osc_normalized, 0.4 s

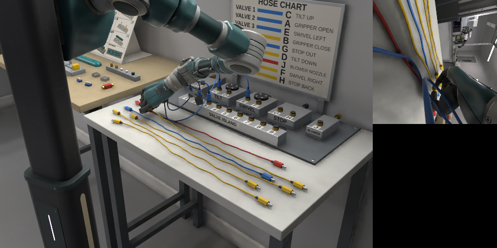R 388 32 14, 23 65 -72, -94 33 -1, 2, tips 18 34 107, 18 58 108, 6 44 65, -10 41 58, -21 40 53. Base. Camera -656 -643 600, 79 39 -46, 43 -90 -2

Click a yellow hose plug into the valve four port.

[-0.015, -0.078, 0.474, -0.245, 0.124, -0.401, 1.00, -0.009, -0.058, 0.036, -0.013, 0.046, 0.036, 0.000, 0.006, -0.006, -0.002, 0.009, -0.015, -0.001, 0.003, -0.007, 0.000, 0.000, 0.000]
